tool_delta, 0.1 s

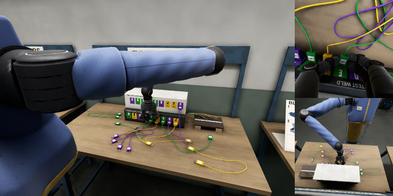R 9 615 1059, 7 97 25, -99 3 15, 24, tips 0 -24 175, 15 23 178, -15 22 177. Base. Camera 667, -1 38 92, 100 2 0

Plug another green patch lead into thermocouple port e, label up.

R505500505501489491501t500497501i500499500m500497501 B500500500
